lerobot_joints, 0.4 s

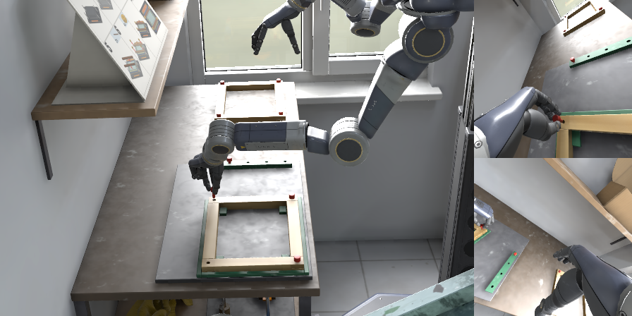R joints 64 54 -68 126 42 -98 37, 432 -231 338, 0 0 -100, 100 0 0, 96, tips 15 -12 123, 21 106 124, 4 106 125, -13 107 122, -28 104 102. L joints 0 34 -3 53 34 -66 -62, 583 97 77, 0 0 -100, -56 83 0, 6, tips 15 -35 124, 25 -57 126, 6 -56 125, -10 -43 56, -22 -42 51. Torso joints 725. Base. Camera 285 1625 1049, 13 -86 -50, -99 -12 -5
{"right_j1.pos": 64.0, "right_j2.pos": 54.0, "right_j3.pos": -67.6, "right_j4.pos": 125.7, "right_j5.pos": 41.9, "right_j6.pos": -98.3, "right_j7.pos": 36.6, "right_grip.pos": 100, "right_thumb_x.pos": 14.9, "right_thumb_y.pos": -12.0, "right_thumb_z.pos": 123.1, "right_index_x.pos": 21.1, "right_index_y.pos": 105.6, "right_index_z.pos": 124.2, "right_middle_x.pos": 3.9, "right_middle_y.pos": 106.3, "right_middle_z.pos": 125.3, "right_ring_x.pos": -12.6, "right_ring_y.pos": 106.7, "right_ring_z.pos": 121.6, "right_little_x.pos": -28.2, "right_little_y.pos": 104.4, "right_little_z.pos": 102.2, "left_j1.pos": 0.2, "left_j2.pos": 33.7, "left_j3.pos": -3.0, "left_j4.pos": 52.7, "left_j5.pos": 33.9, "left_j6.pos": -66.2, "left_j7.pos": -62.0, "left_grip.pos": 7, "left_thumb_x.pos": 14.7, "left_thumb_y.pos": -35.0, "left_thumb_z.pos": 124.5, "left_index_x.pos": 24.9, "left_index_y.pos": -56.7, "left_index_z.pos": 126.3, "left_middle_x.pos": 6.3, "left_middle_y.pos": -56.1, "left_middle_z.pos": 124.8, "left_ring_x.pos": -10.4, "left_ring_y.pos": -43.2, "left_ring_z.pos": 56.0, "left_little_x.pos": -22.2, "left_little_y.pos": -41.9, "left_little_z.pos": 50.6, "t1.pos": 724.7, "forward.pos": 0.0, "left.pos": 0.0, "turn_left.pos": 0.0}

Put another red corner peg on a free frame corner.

{"right_j1.pos": 64.0, "right_j2.pos": 54.0, "right_j3.pos": -67.6, "right_j4.pos": 125.7, "right_j5.pos": 41.9, "right_j6.pos": -98.3, "right_j7.pos": 36.6, "right_grip.pos": 100, "right_thumb_x.pos": 14.9, "right_thumb_y.pos": -12.0, "right_thumb_z.pos": 123.1, "right_index_x.pos": 21.1, "right_index_y.pos": 105.6, "right_index_z.pos": 124.3, "right_middle_x.pos": 3.9, "right_middle_y.pos": 106.3, "right_middle_z.pos": 125.3, "right_ring_x.pos": -12.6, "right_ring_y.pos": 106.7, "right_ring_z.pos": 121.6, "right_little_x.pos": -28.2, "right_little_y.pos": 104.3, "right_little_z.pos": 102.2, "left_j1.pos": 0.1, "left_j2.pos": 33.6, "left_j3.pos": -2.8, "left_j4.pos": 50.1, "left_j5.pos": 34.5, "left_j6.pos": -63.9, "left_j7.pos": -63.6, "left_grip.pos": 0, "left_thumb_x.pos": 18.0, "left_thumb_y.pos": -48.1, "left_thumb_z.pos": 120.4, "left_index_x.pos": 22.1, "left_index_y.pos": -46.3, "left_index_z.pos": 122.4, "left_middle_x.pos": 5.7, "left_middle_y.pos": -52.0, "left_middle_z.pos": 123.1, "left_ring_x.pos": -10.8, "left_ring_y.pos": -42.7, "left_ring_z.pos": 55.7, "left_little_x.pos": -21.8, "left_little_y.pos": -41.9, "left_little_z.pos": 50.5, "t1.pos": 724.6, "forward.pos": 0.0, "left.pos": -0.1, "turn_left.pos": 0.0}
